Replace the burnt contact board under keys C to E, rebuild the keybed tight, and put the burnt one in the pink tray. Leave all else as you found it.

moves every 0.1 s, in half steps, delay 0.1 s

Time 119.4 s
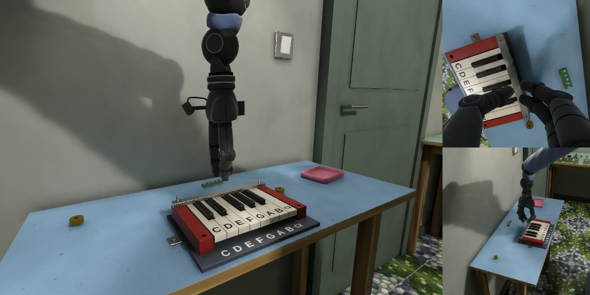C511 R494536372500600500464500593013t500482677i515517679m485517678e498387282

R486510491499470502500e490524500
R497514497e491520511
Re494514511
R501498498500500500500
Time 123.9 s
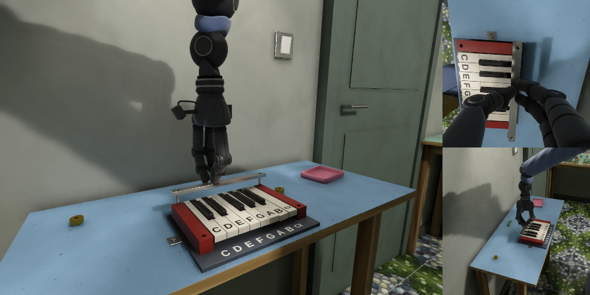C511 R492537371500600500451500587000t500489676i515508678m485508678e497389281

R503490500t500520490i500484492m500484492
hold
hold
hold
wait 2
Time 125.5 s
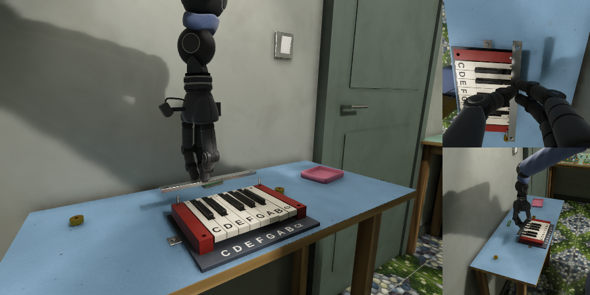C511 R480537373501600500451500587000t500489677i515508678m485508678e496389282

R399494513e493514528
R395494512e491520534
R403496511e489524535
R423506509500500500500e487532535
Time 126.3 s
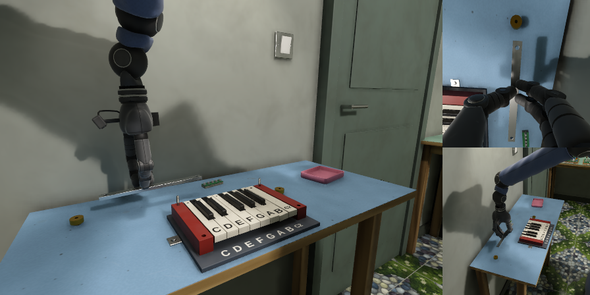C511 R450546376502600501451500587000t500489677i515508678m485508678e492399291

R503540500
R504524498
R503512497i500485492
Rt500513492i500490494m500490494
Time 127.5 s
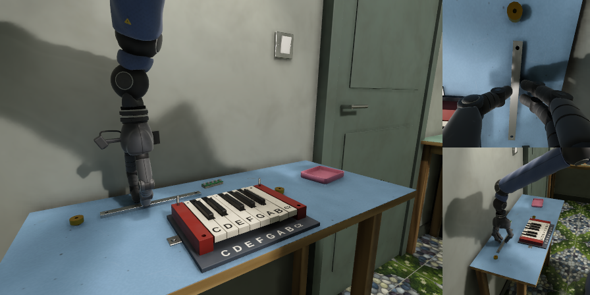C511 R450552377501600501451500587014t500481677i515517678m485517678e491404292

R504446498
R503430497500502500500t500496500i500504500m500504500e513456506
R509434495499514502500t500488500i500512500m500513500e515454507
R516450490498528506500t500480500i500520500m500521500e515458507
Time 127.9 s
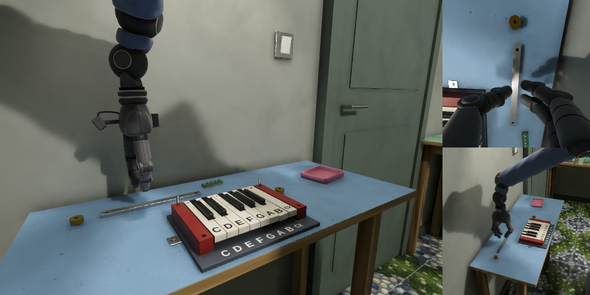C511 R451539376500600501455499589021t500477677i515521678m485521678e494394291

R525474482498554512500t500475500i500526500m500526500e518454507
R537490473499580517500t500473500i500528500m500528500e522448502
R547496468501594521500t500472499i500528499m500528500e524448486
R549496465504600521500t500472499i500528499m500528500e524454468
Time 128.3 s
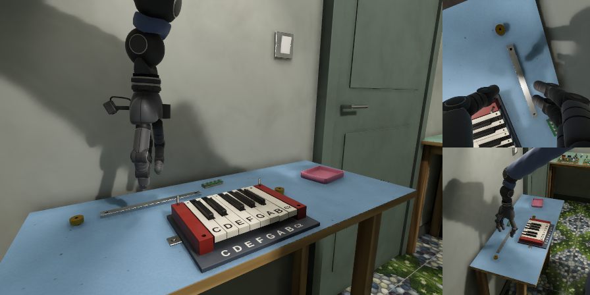C511 R459536370487599504519499598091t500442677i515556679m485556678e500381288

R545496464508598519500t500472500i500527500m500528500e520466450
R541498466512592517500t500472500i500523501m500526500e517478434
R539498468516588513500t500482501i500518501m500521500e513494423
R538496469515584510500i500512500e513498423
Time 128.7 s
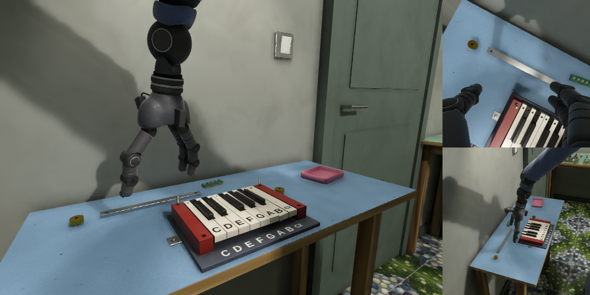C511 R468536364485596522578498562152t500412677i515585679m485588679e505373274

R535496469516582508500t500494499i500508499m500505499e513498436
R534498471517582504500t500496499e508508439
R533498472519580502500t500497499e504518441
R532500470520584501500m500501500e499524453
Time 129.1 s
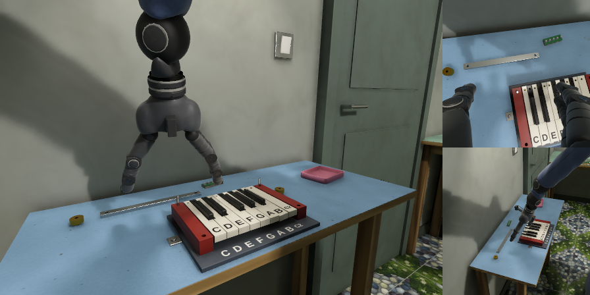C511 R476536358500592539600498504152t500407676i515590678m485590678e509372260

R534500468519588495500e495524475
R534498471519590492500e486522504
R536498472519594490500e479518542
R533500472516592487500e472520563
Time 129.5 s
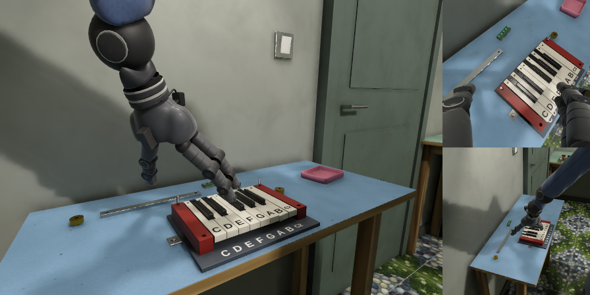C511 R483536352530586541583497445152t500407676i515590678m485591678e507374261

R526504480510572488500e471532548
R519508487508546491500e473540524
R509514492502522494500e475542508
R504516495e482536503
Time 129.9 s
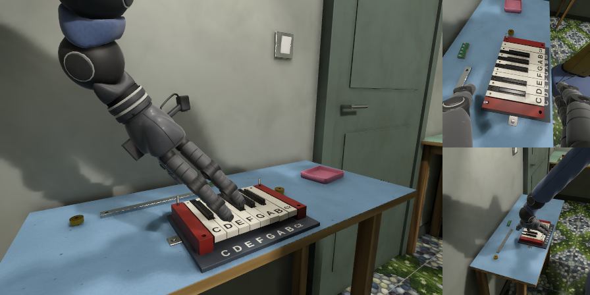C511 R487539349549582530556497418152t500407676i515590678m485591678e503380266

R504510498
hold
hold
hold
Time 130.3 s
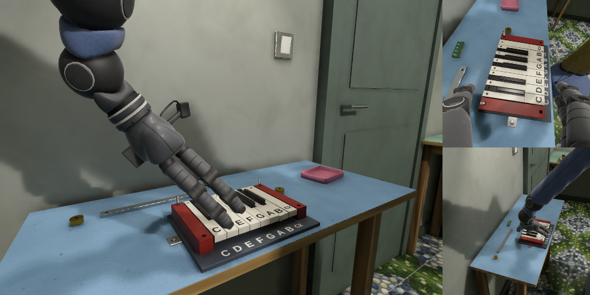C511 R488540349549582530556496417152t500407676i515590678m485591678e502382266

R500506500e489522501
R502518501e484536495
R500530503e480550486
R502534501t500505500i500496500m500496500e480558484
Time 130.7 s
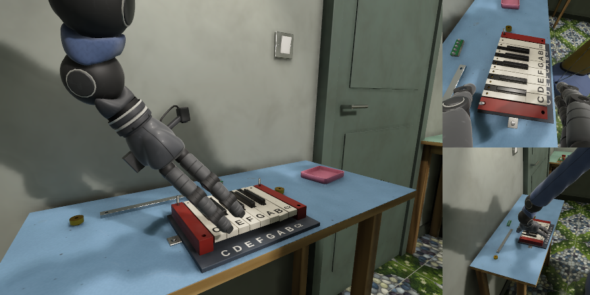C511 R487546349549582530556496417152t500408676i515590678m485591678e500388263

R500524500t500513500i500488500m500488500e484548485
R503512500e489534491
R503504500t500511500i500490500e492526491
Rt500497500i500490499m500503500e494522492
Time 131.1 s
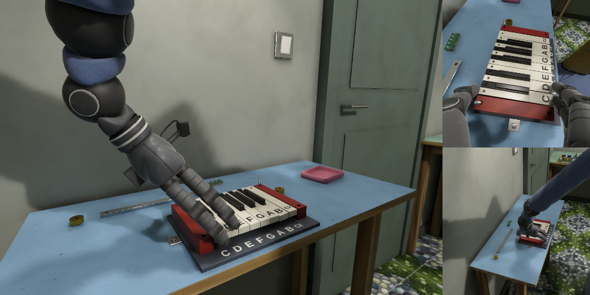C511 R487549350549582530556496417142t500417676i515578679m485585677e498395259

Rt500499501i500501500m500495502
Rt500502502i500501501m500491503
Rt500510502i500499501m500487502
Rt500510502i500494501m500488502
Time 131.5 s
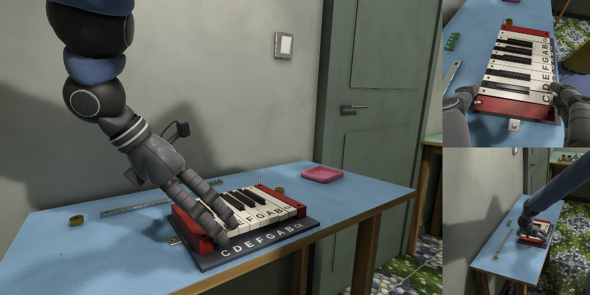C511 R487549350549582530556496417141t500416677i515576679m485584677e498396258

hold
R501494498m500488503
R503490497m500487503e498516490
R504488498e498520480
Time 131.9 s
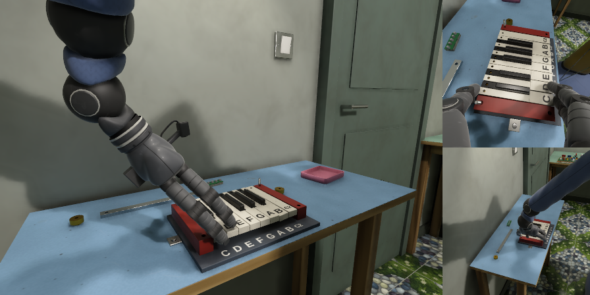C511 R487549350549582529556496418138t500417677i515571680m485584677e498397257

R503486500e497516487
R501484498
R501484498
R503480500
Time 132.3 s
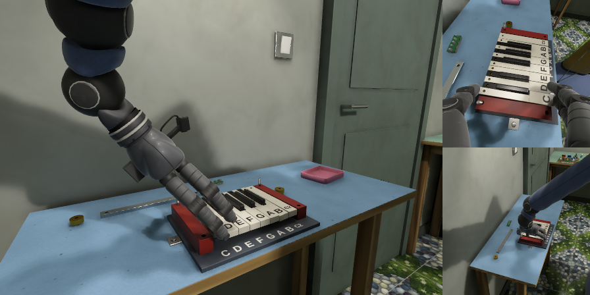C511 R487546349549582530556496417138t500417677i515571680m485584677e499397254

R503474500
R501464498
R497458495
R483464486
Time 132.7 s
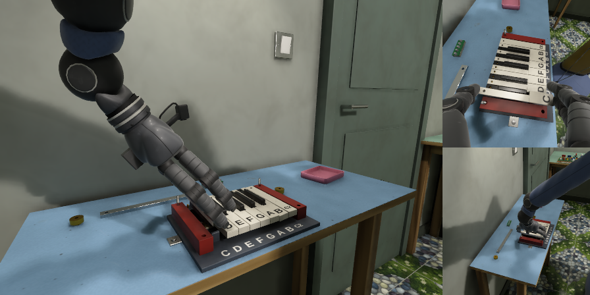C511 R486539349549582530556496418138t500417677i515571680m485584677e501393253

R462478477
R437490464501500498500
R415496452e487530503
R402498443500498497500e483536512
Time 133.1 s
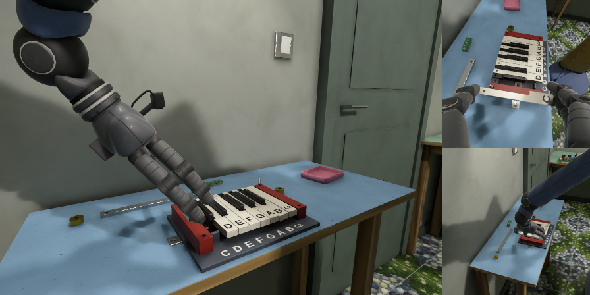C511 R473537341550582530556496417138t500417677i515571680m485584677e501393252

R397498439e480530528
R396498441498500499500e476540532
R403500444498500499500e474542541
R417508453e476534548
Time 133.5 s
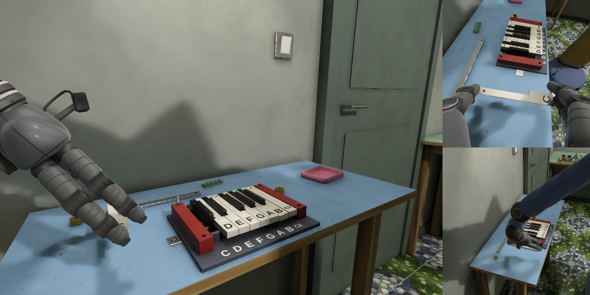C511 R447537327551580530557494418138t500417677i515571680m485584677e497400257

R435518463500500500500e476536548
R461540476
R482560488
R494564495
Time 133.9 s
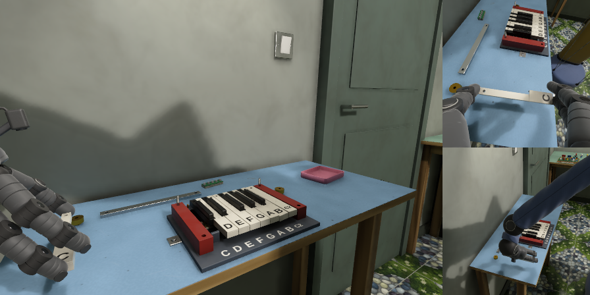C511 R439546323552580530557494418138t500417677i515571680m485584677e493408264

R501550498e484562510
R506534499
R504516498t500505502m500490503
Rt500502501m500497501
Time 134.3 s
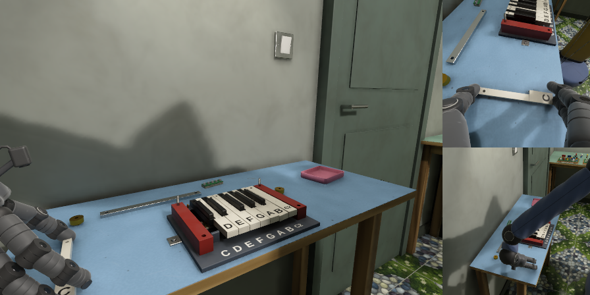C511 R439554322551580531557495418138t500417677i515571680m485584677e491416263

Rt500499500i500501500m500501500
Rt500498500i500503500m500503500
Rt500496500i500504500m500503500
Rt500494499i500505500m500504500
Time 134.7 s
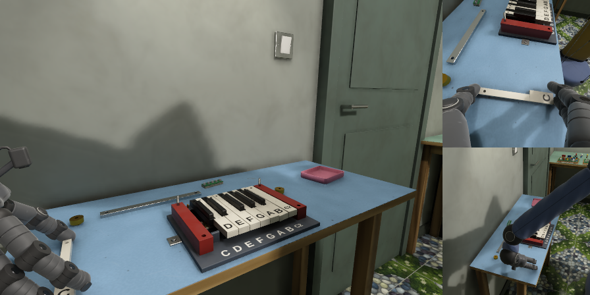C511 R439554322551580531556496418141t500417677i515573680m485588676e492416263

Rt500490499i500512500m500505501
Rt500490498i500513499m500503501
Ri500512499
Rt500496499i500507499m500498501
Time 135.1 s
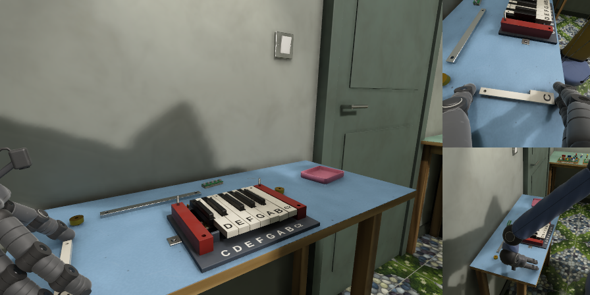C511 R439554322551580531557495418152t500406676i515587679m485592677e491416263

R503494500t500499500m500498501
R503484500
R503470500t500502501
R504446498t500503501
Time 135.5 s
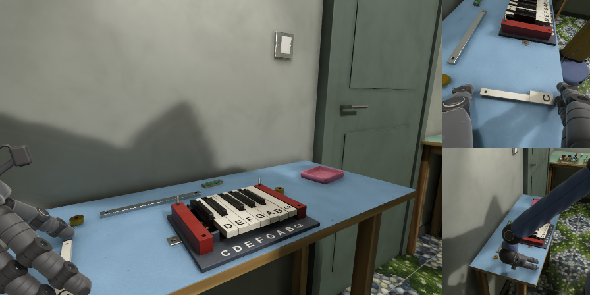C511 R439550323551580530557494418152t500405676i515591678m485591678e492414263

R504428498
R509430502
R519446508
R539466519
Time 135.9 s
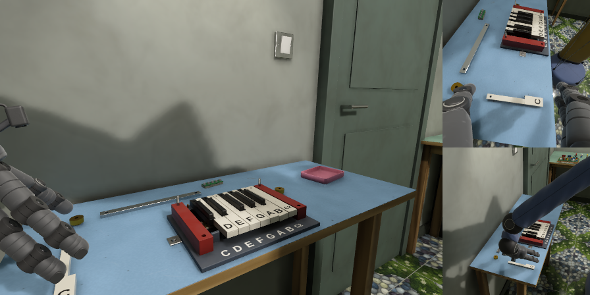C511 R441538324551581530557495418152t500408677i515591678m485591678e495404261

R561486529
R582494541502502501500
R598494551500502503500
R605494555
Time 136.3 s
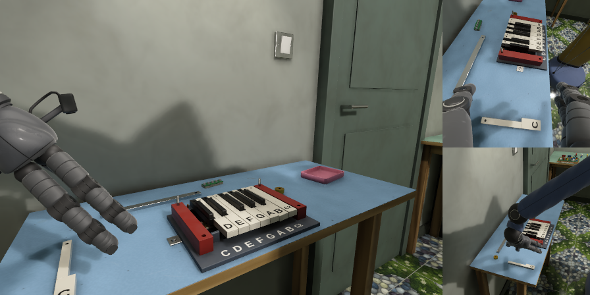C511 R460537334550581529556495417152t500408677i515591678m485591678e498400252

R607494556500502500500
R605496555502502501500
R605498555502502501500
R593498547502502501500
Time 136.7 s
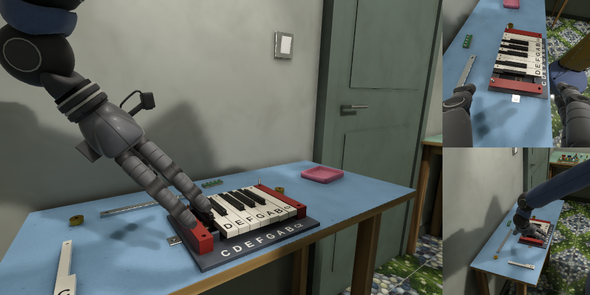C511 R480537346550582529555496417152t500408677i515591678m485591678e501401246

R576502539
R553520527
R533538517
R515544507500500500500e484532523
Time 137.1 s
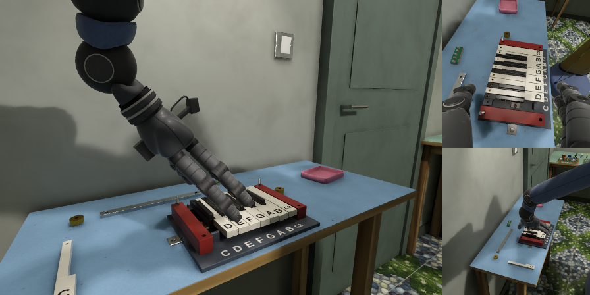C511 R493542352550582529555496416152t500408677i515591678m485591678e499406245

R506542502t500504500i500496500m500496500
R504530498t500512500i500488500m500488500
R503516497t500512500m500488500
Rt500511500i500490499m500489500
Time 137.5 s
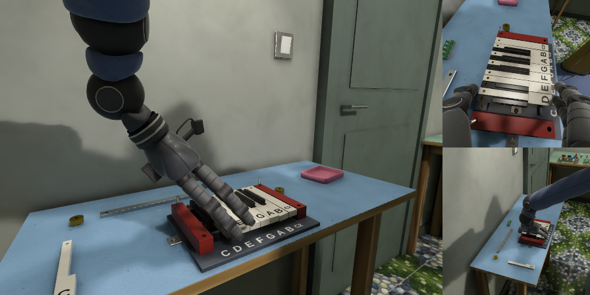C511 R493549353550582529555496416144t500415676i515580679m485583678e497410247

Rt500497500i500490499m500502500
R501498498t500499501i500501499m500496501
Rt500503502i500502500m500493502
Rt500508502i500501501m500490502
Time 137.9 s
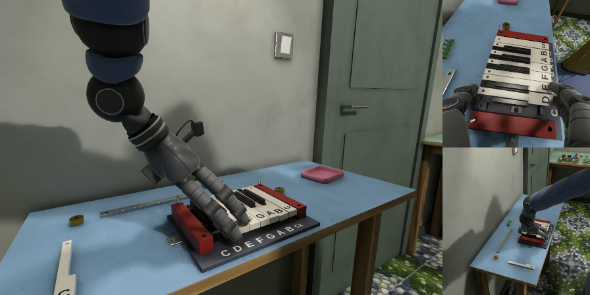C511 R493549352549582529555496416143t500414676i515576678m485583677e497410247

Rt500509503i500497502m500491503
hold
R503494500t500510502i500496501m500488502
R503490500
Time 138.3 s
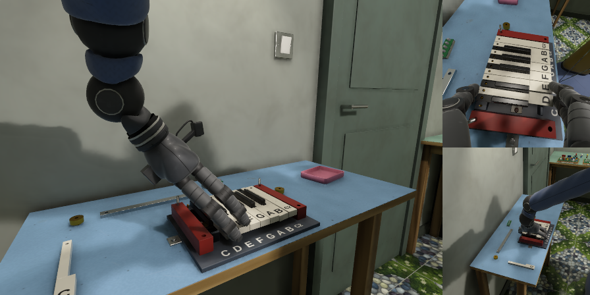C511 R493549353549582529555496416140t500416677i515573680m485584677e497410247

R503488500
R503486497
R503486497
R501484498
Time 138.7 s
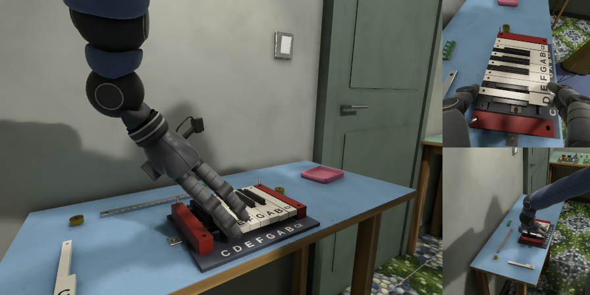C511 R493547352549582529555496416138t500417677i515572680m485584676e498409246

R503480500
R503476500t500508502m500486504
R501466498
R498456496
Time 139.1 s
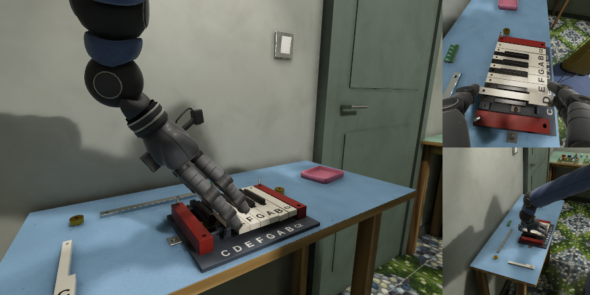C511 R493542353549582529555496416138t500417677i515572680m485584677e499406245

R486462489
R470476480
R444488467
R422496457501500498500
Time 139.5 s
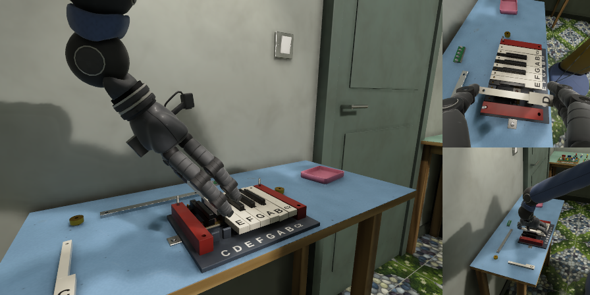C511 R483537347550582529555496416139t500417677i515572680m485584677e501401245

R410498450500500497500
R403498444
R402498443
R405500446
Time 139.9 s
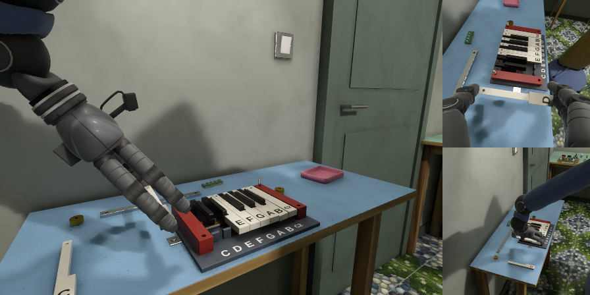C511 R464537336551581529555496416139t500417677i515572680m485584677e499401250

R421508454500498500500
R443522466
R468544479499500502500
R488562490
